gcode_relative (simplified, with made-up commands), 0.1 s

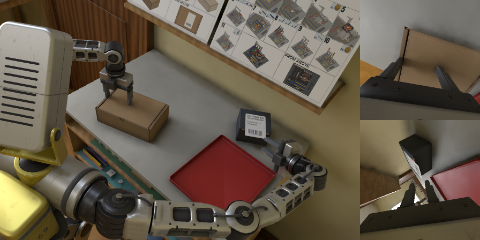R 562 -455 107, 52 77 -36, -40 -15 -90, 26. L 487 114 87, 1 0 -100, 13 -99 0, 87. Base. Camera -213 -483 929, 63 29 -72, 49 -87 7

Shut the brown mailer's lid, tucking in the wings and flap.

T2 G91 G1 X0.0 Y0.0 Z0.0 A0.0 B0.0 C0.0 S87.0
